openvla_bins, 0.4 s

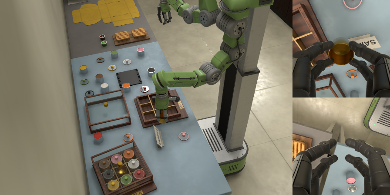R 133 -551 2331, 7 71 70, 54 56 -63, 15, tips 19 -16 147, 18 16 147, -18 15 147, -18 -15 147. L 88 97 1717, 7 72 69, -12 70 -71, 26, tips 19 21 145, 18 -22 146, -18 -22 146, -18 24 146. Base. Camera 1408, -7 -71 -70

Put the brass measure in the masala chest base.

128 128 128 128 128 128 31 128 128 128 128 128 128 128 128 128 128 128 128 117 79 188 128 128 128 23 128 128 128 128 128 128 128 128 128 128 128 128 128 128 128
